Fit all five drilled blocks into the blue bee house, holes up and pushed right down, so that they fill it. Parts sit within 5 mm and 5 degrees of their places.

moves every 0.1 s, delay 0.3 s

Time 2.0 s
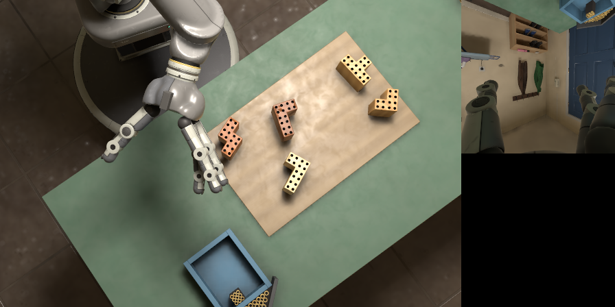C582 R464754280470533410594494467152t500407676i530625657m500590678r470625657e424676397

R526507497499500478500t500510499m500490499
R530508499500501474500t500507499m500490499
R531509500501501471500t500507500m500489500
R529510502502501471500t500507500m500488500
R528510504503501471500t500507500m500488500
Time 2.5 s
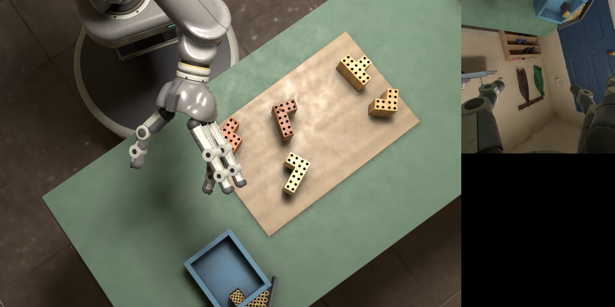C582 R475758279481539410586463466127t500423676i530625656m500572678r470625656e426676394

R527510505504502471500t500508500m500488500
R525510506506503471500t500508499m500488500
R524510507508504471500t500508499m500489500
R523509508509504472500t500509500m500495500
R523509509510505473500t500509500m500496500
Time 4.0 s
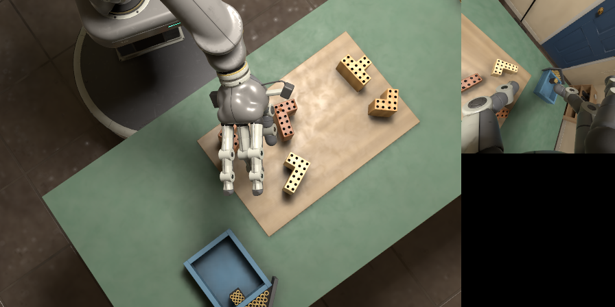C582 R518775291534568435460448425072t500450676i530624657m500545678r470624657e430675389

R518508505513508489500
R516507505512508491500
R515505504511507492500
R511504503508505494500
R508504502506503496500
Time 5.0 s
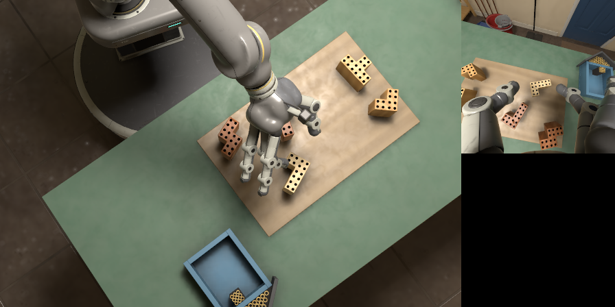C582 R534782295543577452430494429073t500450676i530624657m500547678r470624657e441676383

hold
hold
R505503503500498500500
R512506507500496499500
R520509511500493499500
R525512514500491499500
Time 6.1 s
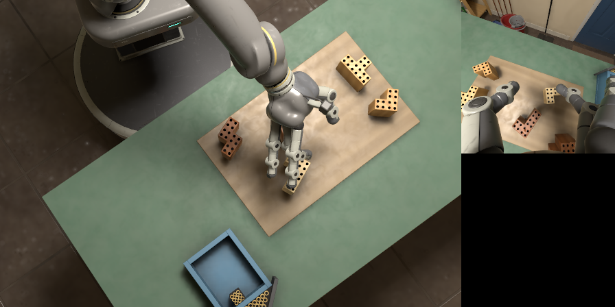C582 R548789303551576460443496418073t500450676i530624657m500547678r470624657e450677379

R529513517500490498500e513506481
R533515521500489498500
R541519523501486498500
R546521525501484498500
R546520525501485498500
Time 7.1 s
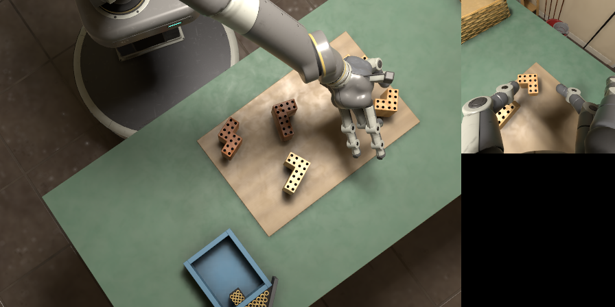C582 R586807324566574487482499402073t500450676i530624657m500547678r470624657e468688353

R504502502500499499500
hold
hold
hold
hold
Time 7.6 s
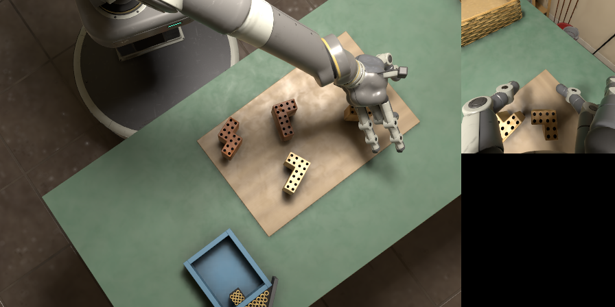C582 R593810328568573493490500401073t500450676i530624657m500547678r470624657e473694346

R496497499
R490495498500499499500
R482495497500499498500
R475497494500499497500
R471499493500498497500
R470500493500498496500
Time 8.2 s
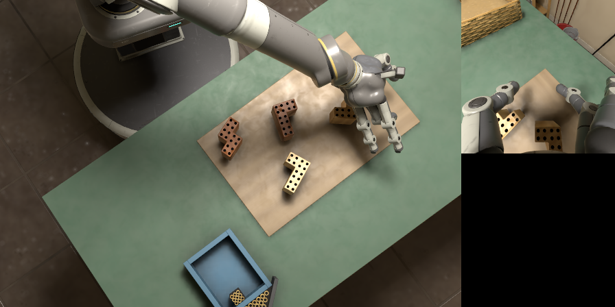C582 R590808327569573493490500400073t500450676i530624657m500547678r470624657e467693343

R470501494500498496500
R472502494501498497500e465509478
R477504495501498497500e472509481
R485505497e482509485
R492505498e490507490
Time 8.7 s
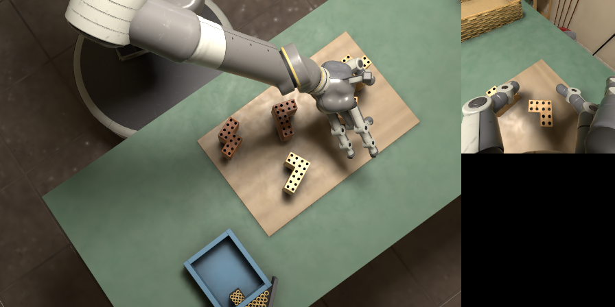C582 R575808324573569494493499400073t500450676i530624657m500547678r470624657e451695333

Re496504495
hold
R500500500
hold
hold
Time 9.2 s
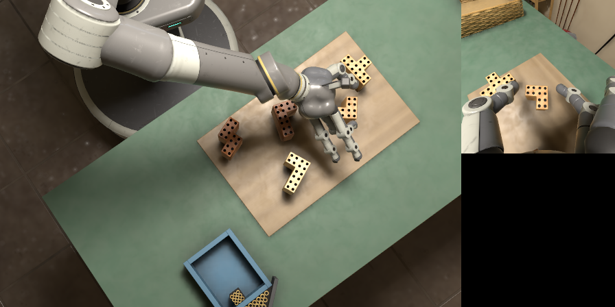C582 R568810323574567496494500400073t500450676i530624657m500547678r470624657e442699326

R500506500t500501500m500499500
R500513500t500505499i500498502m500492499r500498502
R500518500t500503500i500501500m500498500r500501500e506511489
R499518501500500499500t500506500i500499501m500492499r500499501e506512488
R499514500t500503500i500500499m500497500r500500499e505510490
R500510500t500510500m500489500e504507493
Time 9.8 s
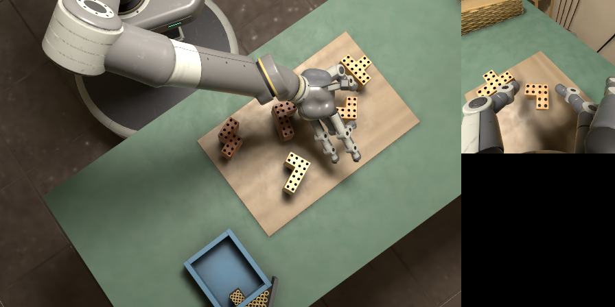C582 R568814323574567496494500400067t500453676i530624658m500543678r470624658e443700324

R500506501t500512500m500490500e502504497
Rm500496500e501501500
Rt500505499i500504496m500491498r500504496
R500500499t500514496i500501499m500474492r500501499
Rt500523493i500498502m500460485r500498502
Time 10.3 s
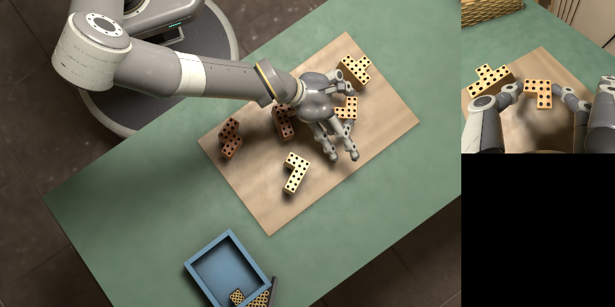C582 R568819323575566496494500400051t500461676i530619662m500536678r470619662e445705320

Rt500526492i500495504m500460484r500495504
R500499500t500528491i500494504m500459483r500494504
R500494500i500494504r500494504
R499487499i500494504r500494504
R493477493500498500500i500493505r500493505
R487470485500496500500
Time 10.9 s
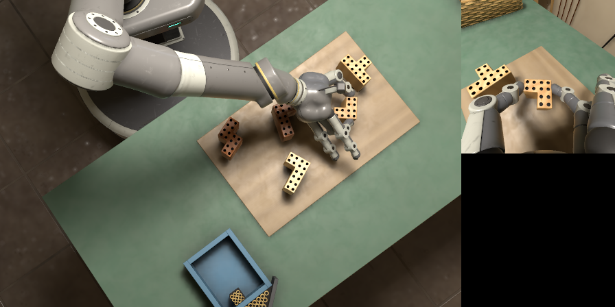C582 R568819323575566496494500400048t500462676i530612667m500534678r470612667e445704320

R479471473500494500500i500497501r500497501
R472476464500492500500i500502499r500502499
R467482457500490500500
R463486452500489500500
R460491449501488500500
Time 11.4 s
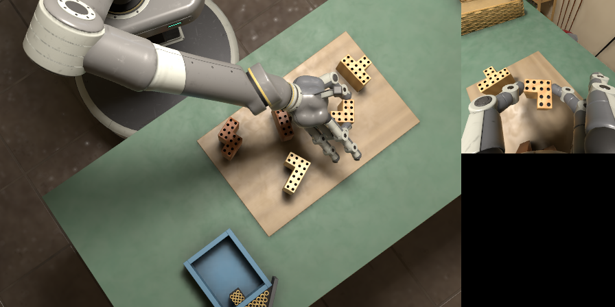C582 R562807317575566500499500400048t500462676i530605673m500534678r470605673e433700324

R459494448501488499500e464529485
R459497448501488499500e473528486
R460499449501488500500e480529485
R460500449500488500500e487529484
R460501449500488500500e494528483
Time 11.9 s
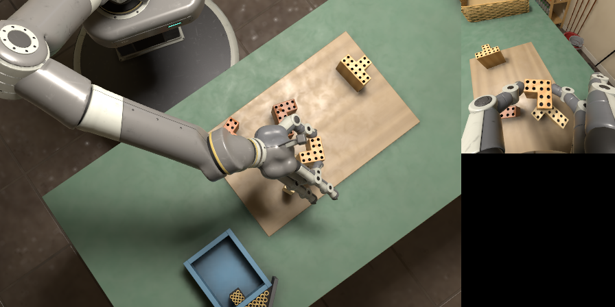C582 R539800289573566516522500402048t500462676i530606672m500534678r470606672e406715316

R461502450500489501500e501527483
R462503451500489501500
R464503453501489500500
R465504455501490500500
R469505461500491501500
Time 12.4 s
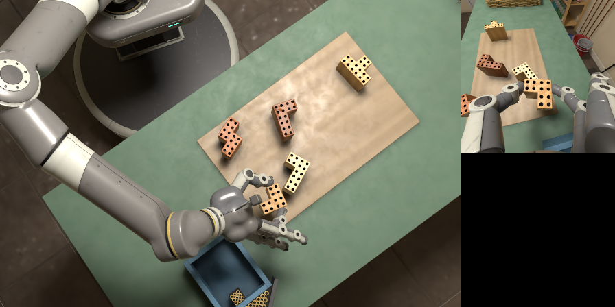C582 R519800265569566530541500409048t500462676i530606672m500534678r470606672e403727309

R475505467500492501500
R481506475500494500500
R486508481500495500500
R491507489
R497506495
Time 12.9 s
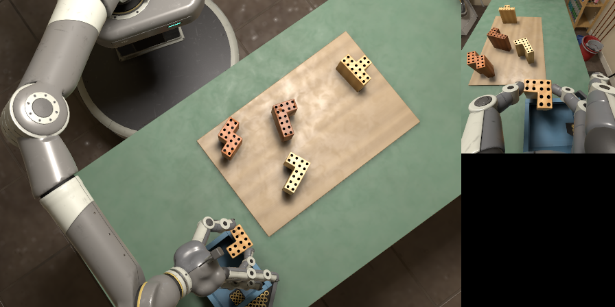C582 R500802242562566543557500418048t500462676i530606672m500534678r470606672e414743299

R499504499
hold
hold
R500500500
hold
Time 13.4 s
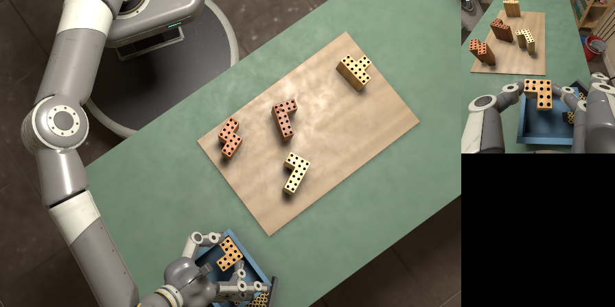C582 R496805238560566545560500420048t500462676i530606672m500534678r470606672e418747297

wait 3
R500501500
R500503501499500500500
R500504501
R499504500
R499505499
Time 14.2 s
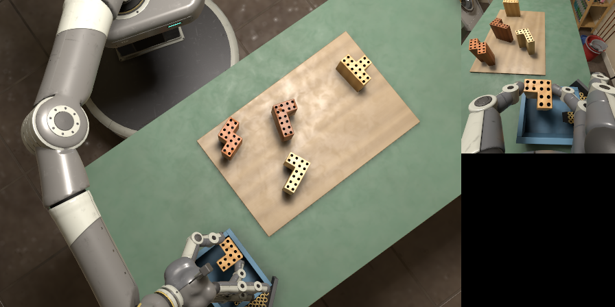C582 R497806237560566545560500420048t500462676i530606672m500534678r470606672e417747297

R500505500
R500505500
R500505500
R500505501
R500505501
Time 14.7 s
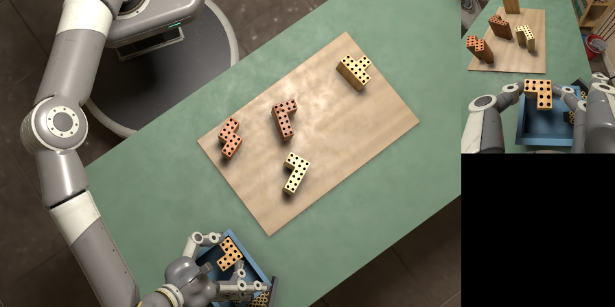C582 R497808238560566545560500420048t500462676i530606672m500534678r470606672e417748297

R500505501
R500506500
R500506500
R500505500
R500505501
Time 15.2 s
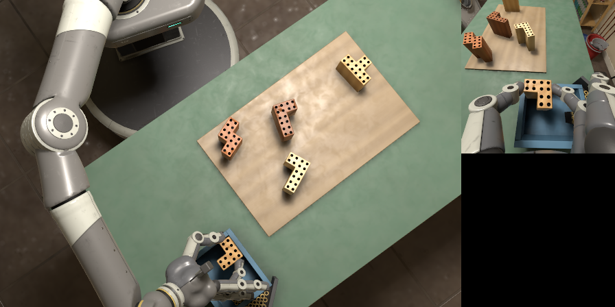C582 R497811238560566545560500420048t500462676i530606672m500534678r470606672e417749297

R500505501
R500505501
R500504500t500518495i500501499m500472491r500501499
R500502500t500504499i500501500m500493499r500501500
Rt500499500i500501500m500501500r500501500
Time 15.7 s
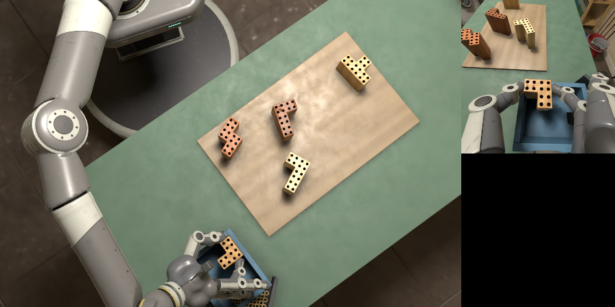C582 R497815238560566545560500420048t500462676i530606672m500534678r470606672e416750296

Rt500498500m500502500
Rt500497500m500502500r500499500
Rt500495500i500502499m500505500r500502499
Rt500496500i500508495m500505500r500512492
Ri500514489r500511492
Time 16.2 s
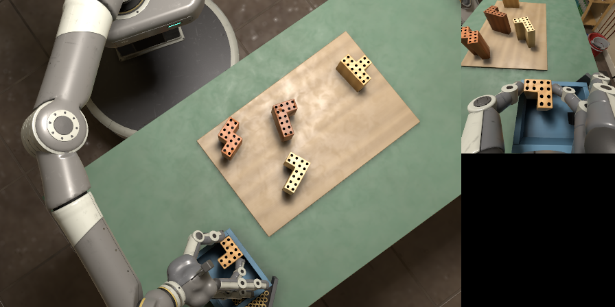C582 R497815238560566545560500420053t500460676i530606672m500537678r470606672e416751296

Ri500511491r500515489
Ri500507495
Rr500509493
Ri500505496r500505496
Ri500507494r500505496
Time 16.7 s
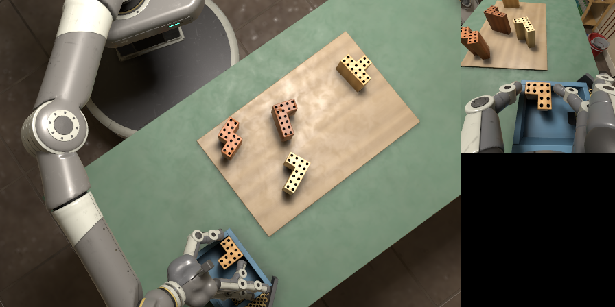C582 R497815238560566545560500420062t500456676i530613666m500541678r470611668e416751296

Ri500506494r500505495
hold
R500499500r500504496
R500496500e499500500
R499493502e497498500
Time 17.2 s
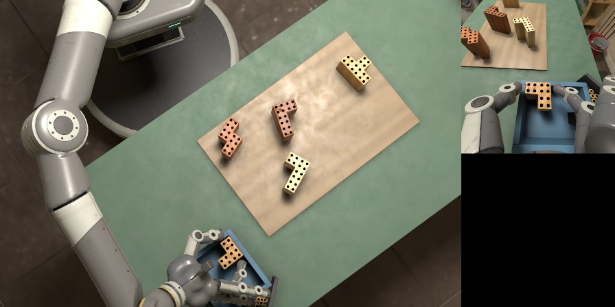C582 R497815238560566545560500420062t500456676i530622659m500541678r470621660e416751296

R494495508i500501500e488494503
R491498512
R494500508r500505496
R498501503
R500504500r500503497
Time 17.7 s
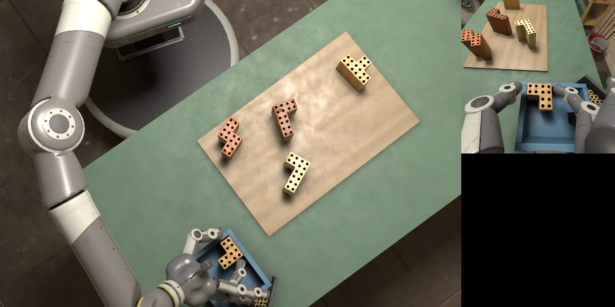C582 R496814240560566545560500420062t500456676i530625656m500541678r470621660e414749297

R500505500
hold
hold
hold
R502496502501499501500
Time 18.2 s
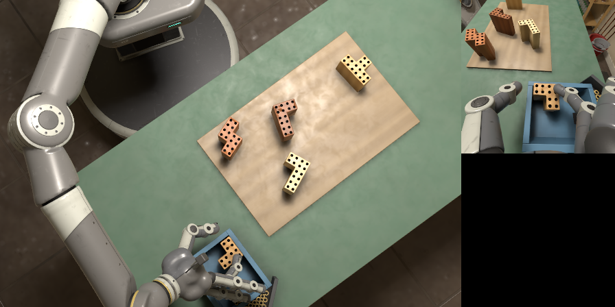C582 R494814242561566544560499420062t500456676i530625657m500541678r470625657e411748298

R506489506501498501500m500501500
R518484519500495501500m500501500
R530484532500492501500t500496500m500504500
R539489541500490500500t500495500m500505500
R542494545500488500500e514491500
R543497547501488500500e518496498
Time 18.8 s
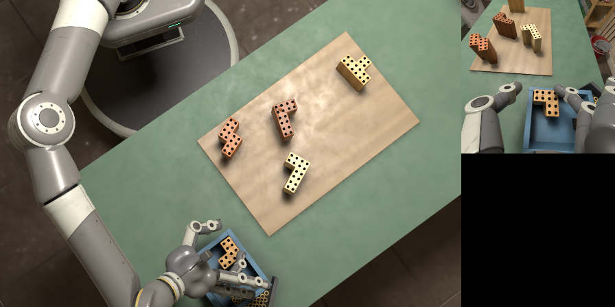C582 R499809247558566548564500423063t500456676i530625657m500542678r470625656e413743299

R544499547500488500500e522496498
R542501545500489500500
R538502541500490500500
R532503534501491499500
R525504526500493499500
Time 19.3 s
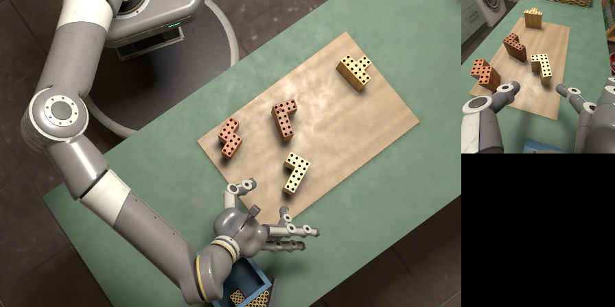C582 R523807272545567559580500439072t500452676i530625657m500547678r470625656e424739298

R514505516500496500500
R506505508
R502504503
hold
hold
